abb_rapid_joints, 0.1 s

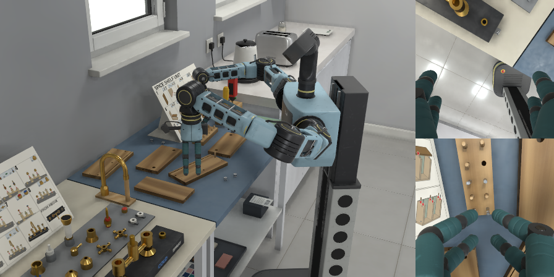R joints 119 84 -121 99 -87 87 45, 428 -459 937, 0 1 -100, -86 51 1, 16, tips 19 -16 131, 19 16 131, -19 15 131, -19 -16 131. L joints 129 57 -105 86 -70 109 -60, 473 329 1146, 0 0 -100, 0 -100 0, 112, tips 19 66 131, 19 -66 131, -19 -66 131, -19 66 131. Torso joints 670. Base. Camera 470 1685 1869, -3 -90 -43, -100 4 0
T_ROB_R: MoveAbsJ [119.0,83.9,-121.2,98.6,-86.9,87.1,44.8], vmax, fine, tool0;
T_ROB_R: g_MoveTo 15.8;
T_ROB_R: Set_thumb [18.6,-15.6,130.8];
T_ROB_R: Set_index [18.6,16.4,130.9];
T_ROB_R: Set_middle [-18.6,15.3,130.8];
T_ROB_R: Set_ring [-18.6,-16.2,130.9];
T_ROB_L: MoveAbsJ [128.5,56.7,-105.1,86.3,-70.1,108.6,-59.8], vmax, fine, tool0;
T_ROB_L: g_MoveTo 111.7;
T_ROB_L: Set_thumb [18.6,66.1,131.0];
T_ROB_L: Set_index [18.6,-66.1,131.0];
T_ROB_L: Set_middle [-18.6,-66.1,131.0];
T_ROB_L: Set_ring [-18.6,66.1,131.0];
Set_torso [670.3];
Set_base [0.0,0.0,0.0];

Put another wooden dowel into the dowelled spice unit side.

T_ROB_R: MoveAbsJ [115.6,87.8,-122.0,91.5,-89.0,83.6,31.9], vmax, fine, tool0;
T_ROB_R: g_MoveTo 16.0;
T_ROB_R: Set_thumb [18.6,-15.8,130.8];
T_ROB_R: Set_index [18.6,16.5,130.7];
T_ROB_R: Set_middle [-18.6,15.7,130.9];
T_ROB_R: Set_ring [-18.6,-16.3,130.7];
Set_base [-0.2,-0.1,0.0];
